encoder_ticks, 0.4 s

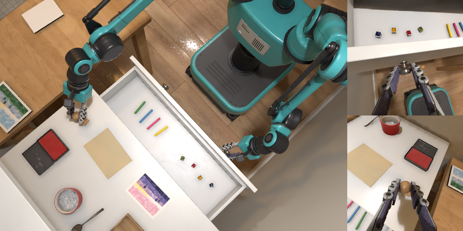R joints 5 60 107 18 58 148, 888 -190 863, 55 21 -81, 36 -93 0, 29. L joints 24 46 165 26 73 155, 542 291 700, 43 -27 -86, 0 -96 30, 32. Torso joints 44. Camera 754 186 1933, -12 -13 -98, -74 67 0
2109,2729,3265,2253,2711,3735,29,2326,2569,3928,2348,2882,3815,32,44

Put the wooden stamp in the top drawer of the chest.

2067,2626,3280,2252,2704,3745,0,2326,2569,3926,2350,2887,3821,0,44
